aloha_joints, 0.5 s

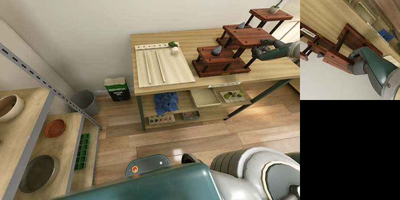R joints 90 105 -86 89 -71 39 -19, 495 -632 1018, 100 -7 6, 7 6 -100, 10, tips 14 47 122, 23 72 124, 6 73 124, -10 43 56, -22 42 51. Torso joints 595. Base. Camera 118 -20 1302, 52 -10 -85, -20 -98 0
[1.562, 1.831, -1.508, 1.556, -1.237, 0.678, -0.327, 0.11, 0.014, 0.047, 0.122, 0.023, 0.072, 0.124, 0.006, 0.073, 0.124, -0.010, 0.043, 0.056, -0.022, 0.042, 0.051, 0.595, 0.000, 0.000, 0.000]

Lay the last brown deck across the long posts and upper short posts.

[1.563, 1.831, -1.509, 1.556, -1.234, 0.675, -0.329, 0.17, 0.014, 0.043, 0.122, 0.024, 0.075, 0.124, 0.007, 0.076, 0.124, -0.010, 0.043, 0.056, -0.021, 0.041, 0.051, 0.595, 0.000, 0.000, 0.000]
